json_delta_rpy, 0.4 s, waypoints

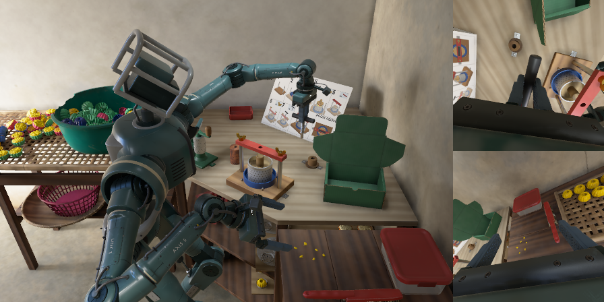R 465 -261 293, 82 33 -48, 21 -94 -28, 110. L 510 414 257, 1 2 -100, -49 -87 -2, 18. Base. Camera 482 -1002 986, -17 83 -53, 98 18 -4

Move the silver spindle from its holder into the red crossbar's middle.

{"right": {"position": {"x": -0.2, "y": 0.0, "z": 0.0}}, "left": {"position": {"x": -120.0, "y": -102.2, "z": 46.1}, "rotation": {"roll": -0.7, "pitch": 0.7, "yaw": -0.1}, "grip": 0.00}}
